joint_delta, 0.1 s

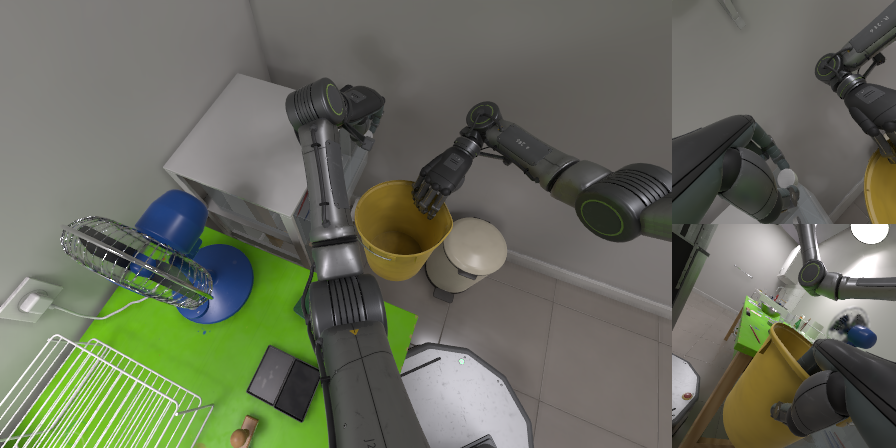R joints 40 7 38 -114 103 70, 585 -98 821, -22 37 -90, -37 82 43, 0, tips 19 45 148, 27 65 149, 5 59 146, -14 58 145, -32 62 130. L joints 43 -1 71 35 -75 -44, 764 13 976, 11 -13 -99, -51 84 -17, 11, tips 19 -36 147, 19 -76 148, 8 -54 75, -12 -51 66, -26 -50 61. Torso joints 867. Camera 323 241 1542, 40 -12 -91, -37 -93 -4

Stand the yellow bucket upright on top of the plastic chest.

R501501497504501497500t493531486i497481491m500496498r500498499l499496499 L515480431431689428489t501489497i501511497m500500500r500500499l501500500
